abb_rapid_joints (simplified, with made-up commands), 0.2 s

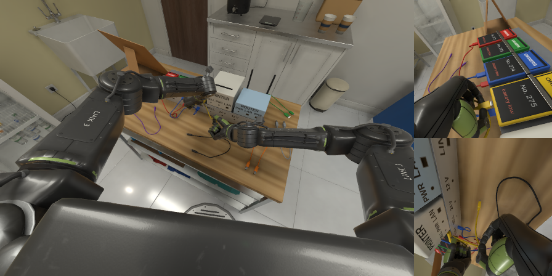R joints 72 32 -102 112 17 -42 -112, 503 36 132, 71 70 0, 0 1 -100, 0, tips 18 38 108, 19 51 109, 7 45 63, -10 43 55, -22 42 51. L joints 84 11 -110 61 59 -80 149, 644 137 76, 34 -14 -93, -17 -98 9, 1, tips 16 -34 107, 19 -56 108, 6 -45 63, -10 -42 56, -22 -41 51. Torso joints 468. Base. Head 7 57. Camera 94 8 603, 54 7 -84, 12 -99 0
T_ROB_R: MoveAbsJ [72.1,31.9,-102.5,111.8,17.2,-41.9,-111.9], v10, fine, tool0;
T_ROB_R: g_MoveTo 0.0;
T_ROB_R: Set_thumb [18.1,38.4,107.7];
T_ROB_R: Set_index [19.1,50.5,108.5];
T_ROB_R: Set_middle [6.9,45.4,62.6];
T_ROB_R: Set_ring [-10.4,43.3,55.5];
T_ROB_R: Set_little [-22.0,41.9,50.7];
T_ROB_L: MoveAbsJ [84.5,10.9,-110.4,61.1,59.0,-80.0,148.6], v10, fine, tool0;
T_ROB_L: g_MoveTo 1.0;
T_ROB_L: Set_thumb [15.9,-34.5,106.5];
T_ROB_L: Set_index [18.8,-55.5,107.6];
T_ROB_L: Set_middle [6.3,-45.3,63.2];
T_ROB_L: Set_ring [-9.9,-42.1,56.4];
T_ROB_L: Set_little [-21.6,-41.4,51.2];
Set_torso [467.8];
Set_base [0.0,0.0,0.0];
Set_head [7.0,56.8];

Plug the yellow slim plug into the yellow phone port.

T_ROB_R: MoveAbsJ [72.1,31.9,-102.5,111.7,17.2,-41.8,-111.9], v10, fine, tool0;
T_ROB_R: g_MoveTo 0.4;
T_ROB_R: Set_thumb [19.1,50.7,100.5];
T_ROB_R: Set_index [22.2,39.3,100.3];
T_ROB_R: Set_middle [6.9,45.5,62.8];
T_ROB_R: Set_ring [-9.9,43.0,55.5];
T_ROB_R: Set_little [-22.3,41.9,51.0];
T_ROB_L: MoveAbsJ [84.3,10.5,-110.4,60.1,59.0,-79.8,148.1], v20, fine, tool0;
T_ROB_L: g_MoveTo 0.0;
T_ROB_L: Set_thumb [20.4,-55.0,93.1];
T_ROB_L: Set_index [22.9,-36.6,94.1];
T_ROB_L: Set_middle [6.3,-44.6,63.4];
T_ROB_L: Set_ring [-10.1,-42.3,56.1];
T_ROB_L: Set_little [-21.3,-41.4,51.2];
